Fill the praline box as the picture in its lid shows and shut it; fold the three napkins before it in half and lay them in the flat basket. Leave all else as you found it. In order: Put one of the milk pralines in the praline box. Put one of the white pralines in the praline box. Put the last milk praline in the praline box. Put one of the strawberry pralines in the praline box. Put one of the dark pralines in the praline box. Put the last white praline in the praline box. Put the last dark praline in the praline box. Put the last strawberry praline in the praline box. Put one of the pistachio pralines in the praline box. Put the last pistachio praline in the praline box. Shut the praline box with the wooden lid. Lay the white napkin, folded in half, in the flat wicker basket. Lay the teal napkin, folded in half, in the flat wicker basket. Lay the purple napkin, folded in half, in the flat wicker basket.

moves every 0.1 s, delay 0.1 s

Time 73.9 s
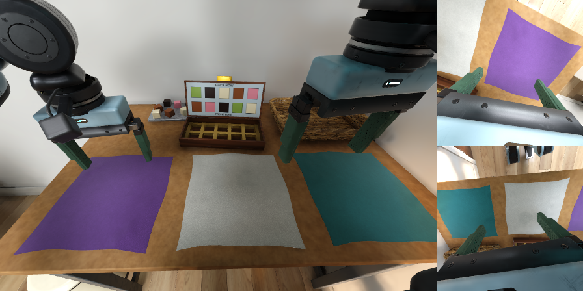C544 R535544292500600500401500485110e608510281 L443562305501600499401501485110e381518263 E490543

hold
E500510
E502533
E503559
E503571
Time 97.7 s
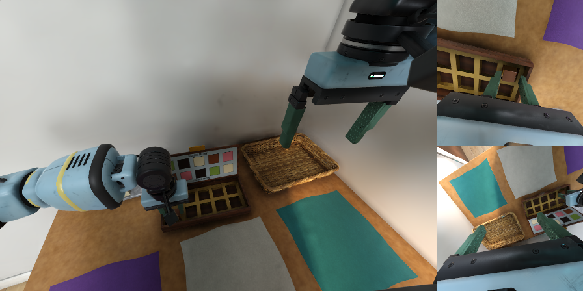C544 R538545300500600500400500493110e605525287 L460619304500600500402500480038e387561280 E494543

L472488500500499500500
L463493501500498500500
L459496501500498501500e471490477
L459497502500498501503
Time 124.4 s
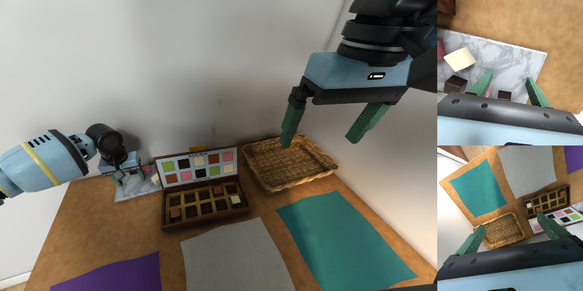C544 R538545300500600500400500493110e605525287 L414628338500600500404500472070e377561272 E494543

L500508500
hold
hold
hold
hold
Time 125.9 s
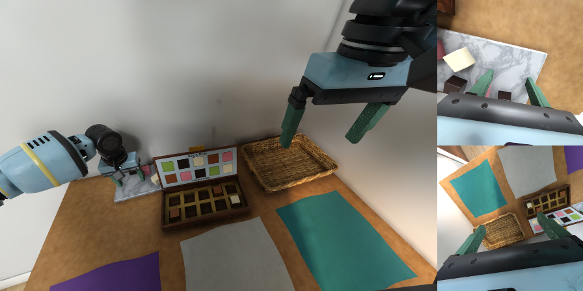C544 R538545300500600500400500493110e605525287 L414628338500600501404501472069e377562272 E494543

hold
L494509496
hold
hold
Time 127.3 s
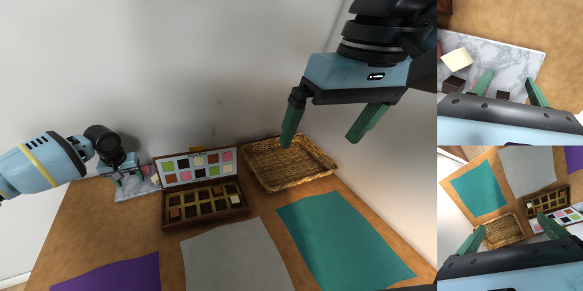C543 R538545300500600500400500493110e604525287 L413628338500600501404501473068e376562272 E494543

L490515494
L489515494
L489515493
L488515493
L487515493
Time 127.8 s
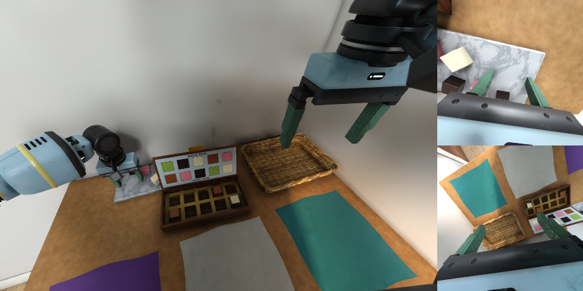C544 R538545300500600500400500493110e604525287 L412628338500600502404501473067e375562271 E494543

L489515493
hold
hold
hold
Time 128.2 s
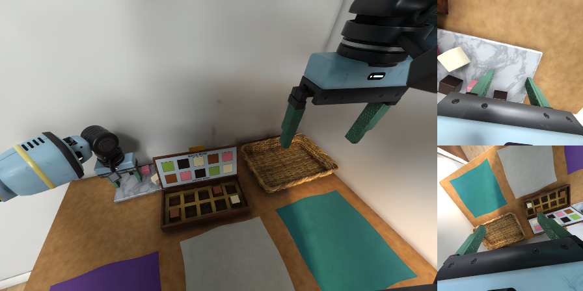C544 R538545300500600500400500493110e604525287 L411628337500600502404501473067e375562270 E494543

L496507498499500500500
L494511495498499500500
L496510496
L499507497499500501497
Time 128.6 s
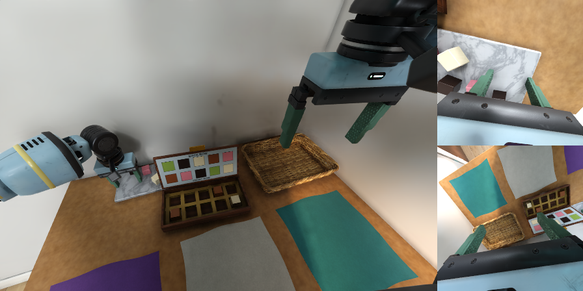C544 R538545300500600500400500493110e605525287 L411628337500600501404500473069e375562270 E494543

L504500499
L506493501
L508484503500500500497
L508481504
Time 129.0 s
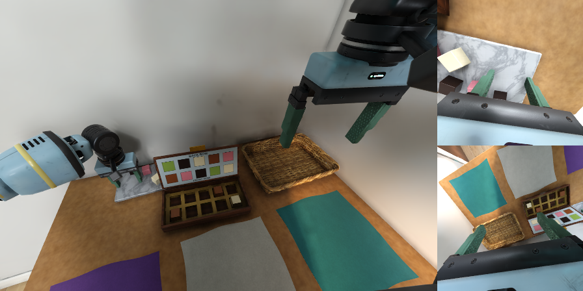C544 R539545300500600500400500493110e605525287 L413626337500600500404500473062e376561271 E494543

L505486503499500500497
L502491502
L501496501500500500497
hold
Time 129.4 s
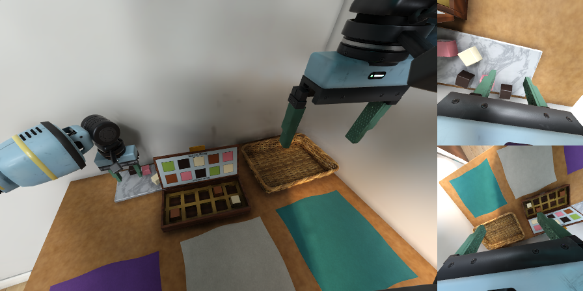C544 R538545300500600500400500493110e605525287 L415620338500600500404500473056e377559273 E494543

hold
hold
hold
L500502499
hold
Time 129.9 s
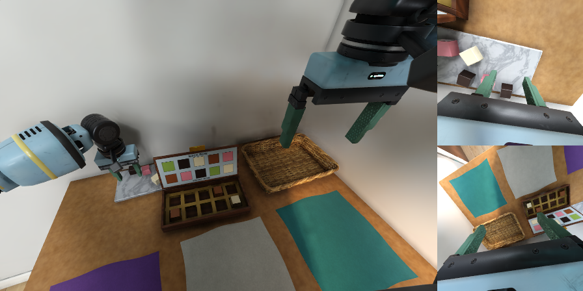C544 R538545300500600500400500493110e605525287 L415620338500600500404500473056e377559273 E494543

L500501500
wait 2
L502499503501500501497
L504497506503499501496
L507494511505499501500
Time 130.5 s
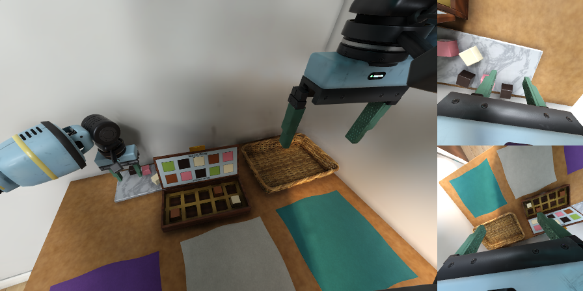C544 R538545300500600500400500493110e605525287 L416620339499600501404500473056e377559273 E494543

L509492516507499502497
L511493518508499503500
L512497518508499503497
L512502516508498503500e509498508
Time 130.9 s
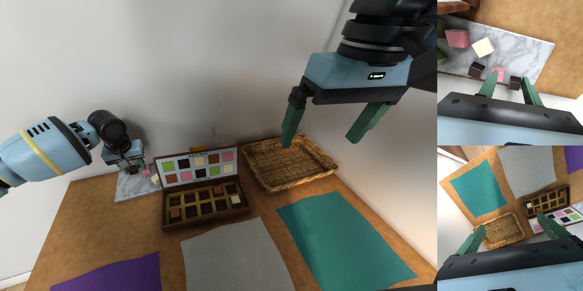C544 R538545300500600500400500493110e605525287 L420617345497599510404500471049e380558275 E494543

L511506513507498502497
L507509507504499501500
L502513502501500500497
L500514500
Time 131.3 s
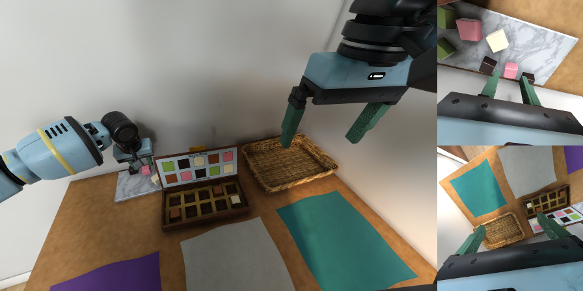C544 R538545300500600500400500493110e605525287 L424620350493598520405500469040e384560278 E494543

L500512500
L501509500
L500506500
hold
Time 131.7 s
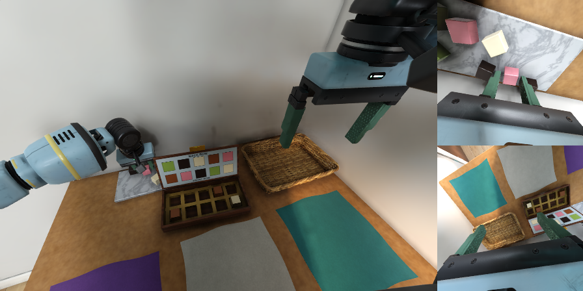C544 R538545300500600500400500493110e605525287 L424625350494598520405500469040e384562278 E494543

hold
L500500500
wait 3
L500500500500500500497
L500500500500500500496
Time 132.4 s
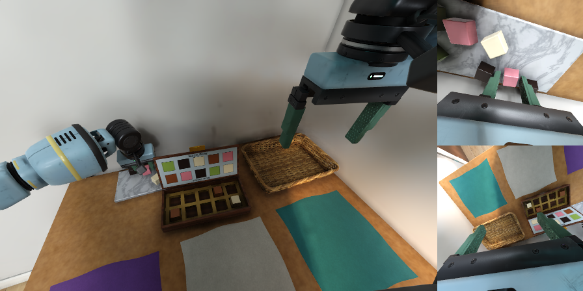C544 R538545300500600500400500493110e605525287 L424625350494598520405500469037e384562278 E494543

hold
L500500500500500500497
hold
L500500500500500500497
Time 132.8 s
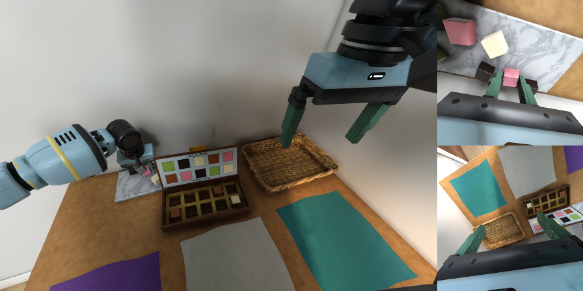C544 R538545300500600500400500493110e605525287 L424625350494598520405500469033e384562278 E494543

hold
L500500500500500500497
hold
hold
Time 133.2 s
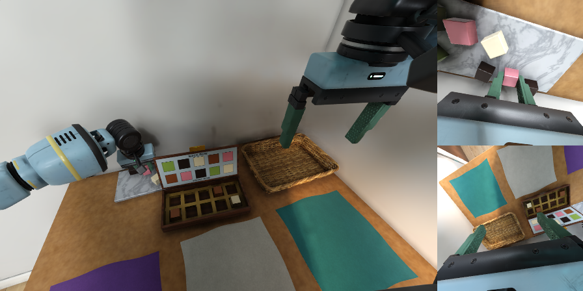C544 R538545300500600500400500493110e605525287 L424625350494598520405500469028e384562278 E494543

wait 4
L499496499
L499491499
L499484498
L498480496
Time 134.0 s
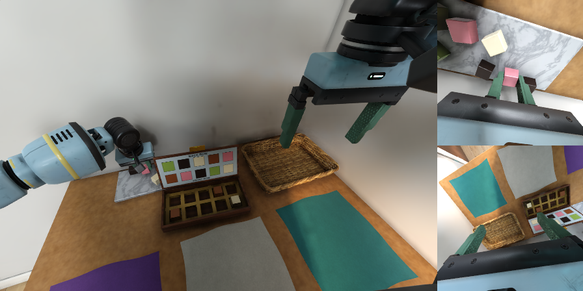C544 R538545300500600500400500493110e605525287 L424621350494598520405500469028e383560277 E494543

L496479487
L495482477
L496487468e478492482
L498491462e478493480
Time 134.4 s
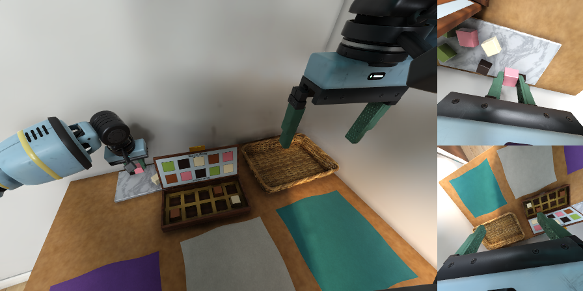C544 R538545300500600500400500493110e605525287 L422613340494598520405500469028e376556272 E494543

L505494461500502501500e482496482
L513497462500504500500e488500486
L518499462500505500500e491501489
L520499462500505500500e494500492
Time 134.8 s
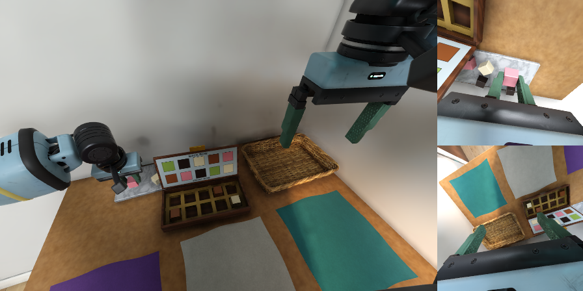C544 R538545300500600500400500493110e605525287 L426612323494598521403500474028e369556265 E494543

L521500463499505500500
L523500468499504500500
L530501479500503500500
L538500491
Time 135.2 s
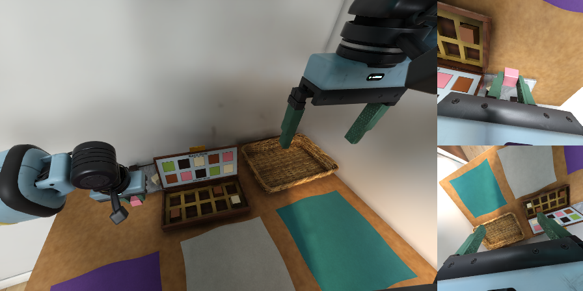C544 R538545300500600500400500493110e605525287 L437612309496598521402500480028e370558266 E494543

L541500499e528504529
L543500502e532503530
L544500503e535504529
L544499504e537504526
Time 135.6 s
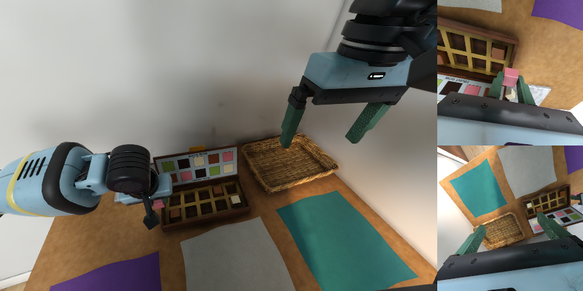C544 R538545300500600500400500493110e605525287 L455611309495598521402500480028e384559278 E494543

L544500505e539504524
L543500507500500499500e539503521
L541501511e539502518
L540501515e540501516
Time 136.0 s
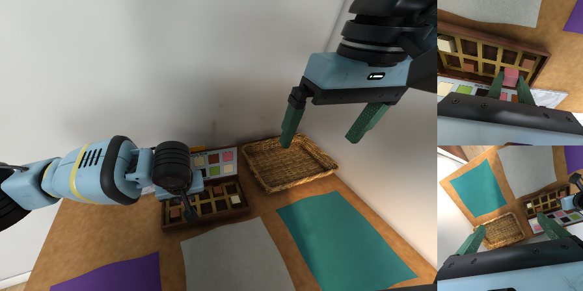C544 R538545300500600500400500493110e605525287 L474612312496598520402500480028e402561288 E494543

L540502516e540501514
L540502517
L539501518500500500500
L538501518
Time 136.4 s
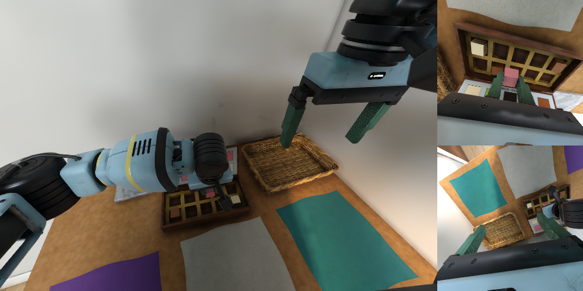C544 R538545300500600500400500493110e605525287 L492612319495598520402500480028e420561292 E494543

L535504517
L531507516
L522512512
L511517508
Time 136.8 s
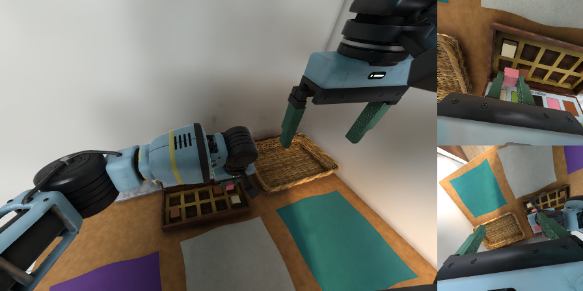C544 R538545300500600500400500493110e605525287 L506616326495598520402500480028e435562293 E494543

L504515505e506504499
L502510503e503501500
hold
hold
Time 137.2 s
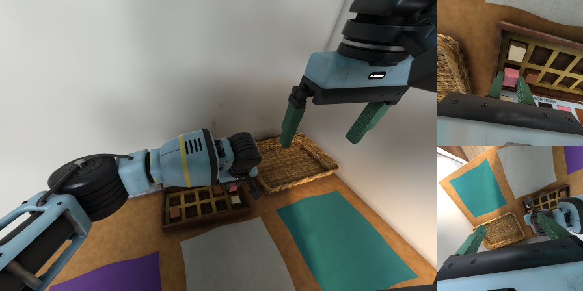C544 R538545300500600500400500493110e605525287 L507620327496598520402500480028e437563292 E494543

L499500501
hold
hold
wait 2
L500502500
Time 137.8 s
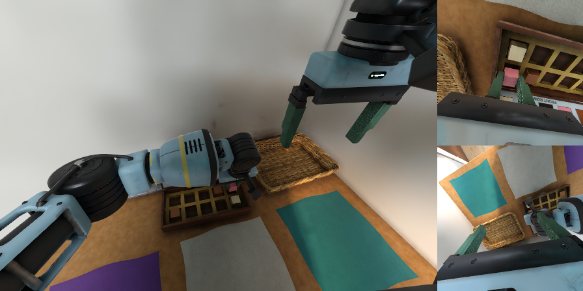C544 R538545300500600500400500493110e605525287 L507621328496598521402500480028e437563292 E494543

L500504501
L500505501
L500506501
L500506500
